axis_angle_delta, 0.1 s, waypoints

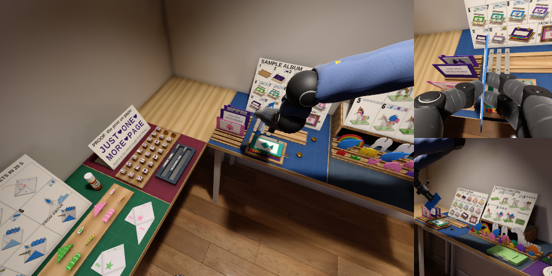R 745 -188 1027, 73 1 -68, -23 -93 -27, 0, tips 0 -10 176, 15 10 178, -15 10 178. Base. Camera 134 1 1587, 66 6 -75, 9 -100 0

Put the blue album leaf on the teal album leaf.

position: -1.3 -1.5 -3.3; rotation: 0.65 -0.44 -0.61 24.6; thumb: 0.0 2.4 -1.3; index: 0.0 -1.8 -0.8; middle: 0.0 -1.9 -0.9
base: 0.0 0.0 0.0
